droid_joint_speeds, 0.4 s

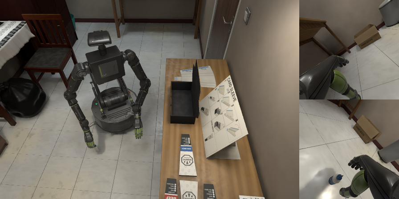R joints -13 33 -23 73 -1 -17 44, 316 -348 159, 0 1 -100, 100 -8 0, 74, tips 15 2 124, 21 91 126, 4 91 126, -12 92 122, -28 92 108. L joints 19 19 -48 83 -7 -34 41, 523 49 339, 32 -11 -94, -88 33 -34, 96, tips 15 12 123, 21 -106 124, 4 -106 125, -13 -107 122, -28 -104 102. Torso joints 63. Base. Camera 1510 -223 1901, -62 26 -74, 42 91 -3

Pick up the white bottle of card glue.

[0.05, -0.06, -0.01, -0.12, -0.02, 0.06, -0.02, 0.29, 0.000, 0.017, 0.002, -0.001, -0.011, 0.000, 0.000, -0.013, 0.000, 0.000, -0.013, -0.001, 0.000, -0.015, 0.003, 0.00, 0.00, 0.00, -0.01, 0.00, 0.01, 0.00, 0.00, 0.000, 0.000, 0.000, 0.000, 0.000, 0.000, 0.000, 0.000, 0.000, 0.000, 0.000, 0.000, 0.000, 0.000, 0.000, 0.002, 0.000, 0.000, 0.000]
